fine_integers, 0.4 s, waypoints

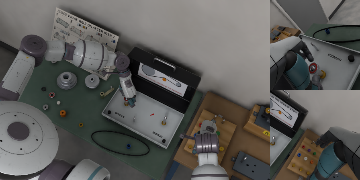R 520 -473 1116, 0 0 -100, 100 0 0, 119, tips 21 -14 152, 30 130 154, 6 130 155. L 633 -30 888, 0 0 -100, 50 86 0, 28, tips 24 -25 133, 25 -92 135, 9 -54 92. Base. Camera -144 -411 2537, 45 20 -87, 48 -88 5
52028,-47343,111593,-22253,-22167,85,11900,2130,-1359,15191,2993,12959,15360,575,13026,15451,63274,-2950,88757,8159,30321,-63,2760,2436,-2484,13310,2458,-9168,13517,853,-5400,9241,0,0,0

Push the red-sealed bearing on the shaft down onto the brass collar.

52042,-47364,111574,-22251,-22166,88,11900,2125,-1353,15192,2996,12954,15362,572,13023,15453,63375,-2937,89868,8160,30325,-63,2469,2436,-2684,13310,2458,-8968,13517,855,-5405,9198,-7,-12,2
